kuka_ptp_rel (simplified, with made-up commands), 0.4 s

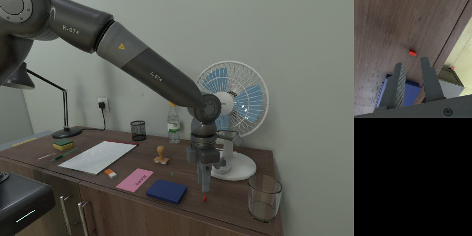R joints -29 43 7 85 -6 53 2, 598 358 63, 0 -1 -100, 58 -81 1, 25. Camera 723 -80 383, -40 88 -27, 91 40 -4

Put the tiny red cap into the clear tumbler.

PTP_REL {A1 -2.14, A2 1.37, A3 -3.55, A4 0.12, A5 3.53, A6 -1.81, A7 13.42}
